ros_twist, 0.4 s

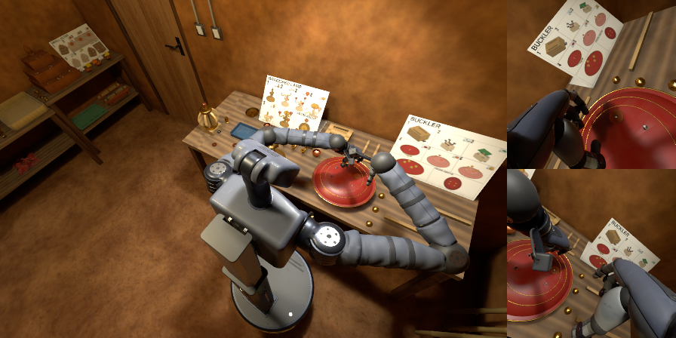R 470 -241 312, -1 0 -100, 100 0 -1, 61, tips 15 -5 124, 15 98 126, 6 44 75, -10 40 66, -21 39 59. L 591 -126 156, 1 -1 -100, -81 59 -1, 29, tips 16 -16 107, 16 -77 108, 6 -43 74, -10 -40 66, -22 -39 60. Base. Camera -213 -275 1165, 41 44 -80, 60 -79 -12

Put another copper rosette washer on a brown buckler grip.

right_twist: {linear: {x: 0.000, y: 0.000, z: 0.000}, angular: {x: 0.00, y: 0.00, z: 0.00}}
right_gripper: {position: 0.061}
right_thumb: {thumb_x: 0.000, thumb_y: 0.000, thumb_z: 0.000}
right_index: {index_x: 0.000, index_y: 0.000, index_z: 0.000}
right_middle: {middle_x: 0.000, middle_y: 0.000, middle_z: 0.000}
right_ring: {ring_x: 0.000, ring_y: 0.000, ring_z: 0.000}
right_little: {little_x: 0.000, little_y: 0.000, little_z: 0.000}
left_twist: {linear: {x: -0.030, y: 0.174, z: 0.158}, angular: {x: 0.01, y: 0.01, z: 0.40}}
left_gripper: {position: 0.029}
left_thumb: {thumb_x: 0.000, thumb_y: 0.000, thumb_z: 0.000}
left_index: {index_x: 0.000, index_y: 0.000, index_z: 0.000}
left_middle: {middle_x: 0.000, middle_y: 0.000, middle_z: 0.000}
left_ring: {ring_x: 0.000, ring_y: 0.000, ring_z: 0.000}
left_little: {little_x: 0.000, little_y: 0.000, little_z: 0.000}
cmd_vel: {linear: {x: 0.000, y: 0.000}, angular: {z: 0.000}}
